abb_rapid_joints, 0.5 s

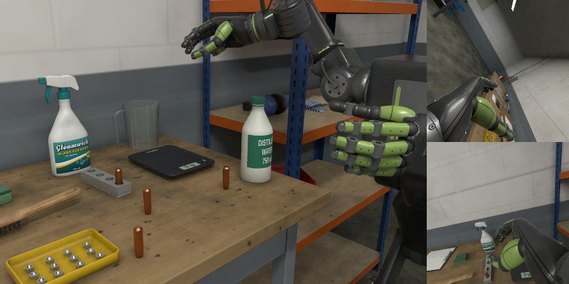R joints 8 139 16 137 -106 101 -9, 359 -425 344, 72 -42 -55, -34 -91 25, 35, tips 15 22 124, 24 71 125, 6 72 125, -9 40 66, -21 39 60. L joints 43 19 -43 136 -10 -73 140, 475 4 288, 55 -82 15, -83 -55 5, 96, tips 15 12 123, 21 -106 124, 4 -106 125, -13 -107 122, -28 -104 102. Torso joints 396. Camera 941 250 414, -66 -69 -30, -72 69 0
T_ROB_R: MoveAbsJ [8.1,139.5,15.9,136.9,-105.7,100.6,-9.4], vmax, fine, tool0;
T_ROB_R: g_MoveTo 34.7;
T_ROB_R: Set_thumb [15.1,21.6,124.3];
T_ROB_R: Set_index [23.6,71.0,125.3];
T_ROB_R: Set_middle [6.0,71.6,125.2];
T_ROB_R: Set_ring [-9.5,40.5,66.0];
T_ROB_R: Set_little [-21.1,39.3,59.6];
T_ROB_L: MoveAbsJ [42.9,18.9,-43.4,136.0,-9.8,-72.7,140.1], vmax, fine, tool0;
T_ROB_L: g_MoveTo 96.0;
T_ROB_L: Set_thumb [15.0,12.0,123.1];
T_ROB_L: Set_index [21.1,-105.6,124.2];
T_ROB_L: Set_middle [4.0,-106.2,125.3];
T_ROB_L: Set_ring [-12.6,-106.9,121.5];
T_ROB_L: Set_little [-28.2,-104.4,102.2];
Set_torso [395.8];

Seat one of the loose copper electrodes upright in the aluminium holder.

T_ROB_R: MoveAbsJ [4.6,138.9,16.7,133.9,-96.2,97.8,-26.4], vmax, fine, tool0;
T_ROB_R: g_MoveTo 36.1;
T_ROB_R: Set_thumb [15.1,20.6,124.5];
T_ROB_R: Set_index [23.6,72.4,125.3];
T_ROB_R: Set_middle [6.0,72.1,125.4];
T_ROB_R: Set_ring [-9.3,40.5,66.3];
T_ROB_R: Set_little [-20.8,39.4,60.0];
